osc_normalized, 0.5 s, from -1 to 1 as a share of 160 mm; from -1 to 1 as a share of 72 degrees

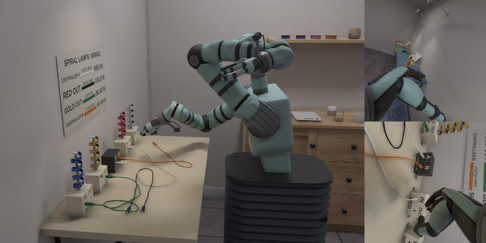R 573 -179 111, 37 -56 -74, 83 55 0, 15, tips 14 20 91, 15 58 92, 5 36 62. L 217 380 508, 95 -5 -30, -4 -100 4, 81, tips 13 10 103, 18 -89 104, 3 -89 105. Base. Camera 224 1416 659, 11 -95 -28, -99 -11 0

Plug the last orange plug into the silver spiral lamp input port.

[0.005, -0.007, -0.009, 0.001, 0.002, 0.000, 0.63, 0.000, 0.000, 0.000, 0.000, 0.000, 0.000, 0.000, 0.000, 0.000, 0.006, -0.008, -0.002, 0.000, 0.002, 0.000, -1.00, 0.000, 0.000, 0.000, 0.000, 0.000, 0.000, 0.000, 0.000, 0.000, -0.011, -0.778, -0.001]
